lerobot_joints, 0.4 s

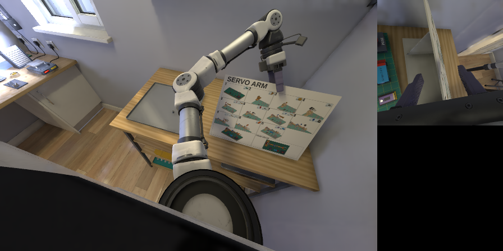R joints -27 92 68 71 52 106 26, 746 -179 254, -45 -49 -75, -87 2 50, 68. Torso joints 639. Base. Head 18 54. Camera 239 23 570, 56 18 -81, 31 -95 0
{"j1.pos": -26.9, "j2.pos": 92.1, "j3.pos": 68.3, "j4.pos": 70.5, "j5.pos": 52.2, "j6.pos": 105.5, "j7.pos": 26.2, "grip.pos": 62, "t1.pos": 638.6, "forward.pos": 0.0, "left.pos": 0.0, "turn_left.pos": 0.0, "pan.pos": 18.3, "tilt.pos": 54.0}

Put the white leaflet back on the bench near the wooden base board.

{"j1.pos": -26.9, "j2.pos": 95.5, "j3.pos": 69.8, "j4.pos": 69.0, "j5.pos": 48.9, "j6.pos": 105.4, "j7.pos": 26.6, "grip.pos": 64, "t1.pos": 639.1, "forward.pos": 0.0, "left.pos": 0.0, "turn_left.pos": 0.0, "pan.pos": 18.2, "tilt.pos": 54.0}
